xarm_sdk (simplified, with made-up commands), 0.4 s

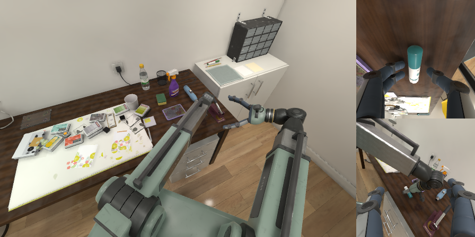R 541 -48 280, 9 94 -32, 91 5 41, 126, tips 0 -75 146, 12 74 147, -12 74 147. L 577 153 25, -25 34 -91, -81 -58 0, 44, tips 0 31 146, 12 -30 147, -12 -30 147. Camera 32 25 791, 59 21 -78, 34 -94 0
right.set_servo_cartesian([540.8, -47.9, 279.8, 128.3, -58.6, 140.6])
right.set_gripper_position(850)
right.move_thumb(0.0, -74.9, 145.6)
right.move_index(11.5, 73.6, 146.8)
right.move_middle(-11.5, 73.6, 146.8)
left.set_servo_cartesian([576.6, 153.3, 24.6, 179.8, 25.0, -54.4])
left.set_gripper_position(298)
left.move_thumb(0.0, 31.4, 145.7)
left.move_index(11.5, -29.9, 146.9)
left.move_middle(-11.5, -30.0, 146.8)

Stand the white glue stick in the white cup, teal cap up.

right.set_servo_cartesian([540.7, -47.8, 279.9, 128.3, -58.6, 140.6])
left.set_servo_cartesian([576.8, 153.1, 19.8, 179.9, 24.9, -54.4])
left.set_gripper_position(256)
left.move_thumb(0.0, 26.4, 145.7)
left.move_index(11.5, -24.7, 146.4)
left.move_middle(-11.5, -25.0, 146.8)
